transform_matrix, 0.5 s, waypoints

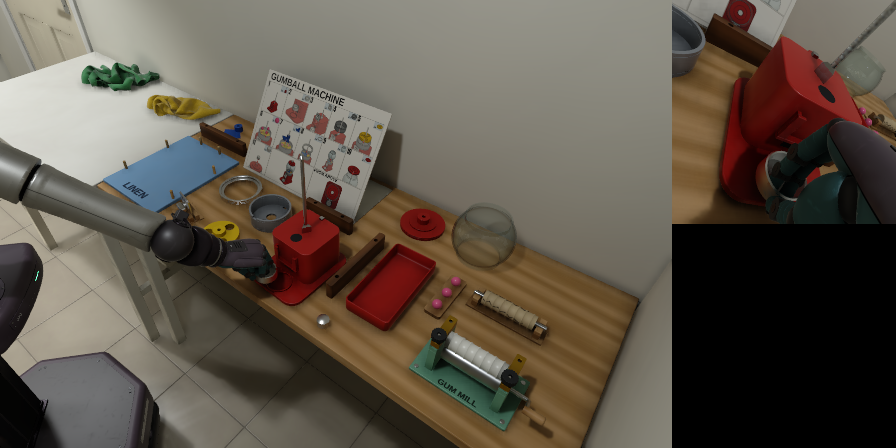R 670 -34 50, 16 6 -99, 93 32 17, 1, tips 16 38 124, 24 54 125, 7 54 125, -10 42 56, -22 42 51. Base. Camera 730 -745 823, 12 73 -67, 99 -17 0
matrix: -0.322 0.934 0.156 0.670 0.947 0.316 0.062 -0.034 0.009 0.167 -0.986 0.050; gripper: 0.001; thumb: 0.016 0.038 0.124; index: 0.024 0.054 0.125; middle: 0.007 0.054 0.125; ring: -0.010 0.042 0.056; little: -0.022 0.042 0.051
base: 0.000 0.000 0.000

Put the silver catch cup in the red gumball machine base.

matrix: -0.201 0.964 0.172 0.692 0.980 0.197 0.041 -0.042 0.006 0.177 -0.984 0.043; gripper: 0.000; thumb: 0.017 0.051 0.120; index: 0.022 0.048 0.123; middle: 0.006 0.048 0.122; little: -0.021 0.041 0.051
